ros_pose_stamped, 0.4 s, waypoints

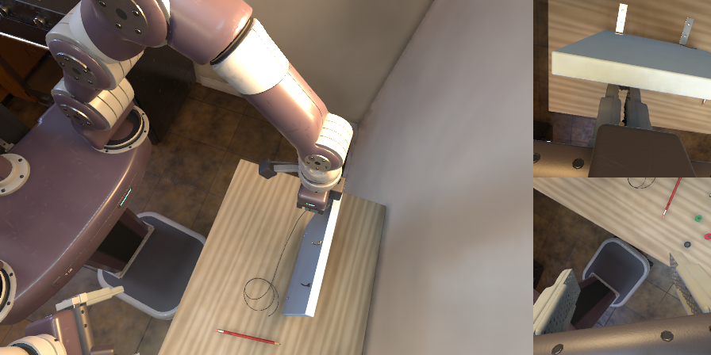R 307 -119 349, 15 38 -92, 72 -68 -16, 94. L 507 226 311, 14 2 -99, 12 -99 0, 9. Camera 476 -18 882, -13 40 -91, 90 43 6
right_pose: {position: {x: 0.3068, y: -0.1187, z: 0.3492}, orientation: {x: -0.905, y: -0.373, z: -0.143, w: 0.149}}
right_gripper: {position: 0.0940}
left_pose: {position: {x: 0.5073, y: 0.2257, z: 0.3109}, orientation: {x: -0.996, y: -0.060, z: -0.069, w: 0.004}}
left_gripper: {position: 0.0090}

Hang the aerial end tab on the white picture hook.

right_pose: {position: {x: 0.3071, y: -0.1186, z: 0.3491}, orientation: {x: -0.904, y: -0.373, z: -0.143, w: 0.149}}
left_pose: {position: {x: 0.5118, y: 0.2279, z: 0.3064}, orientation: {x: -0.995, y: -0.063, z: -0.072, w: 0.002}}
left_gripper: {position: 0.0000}
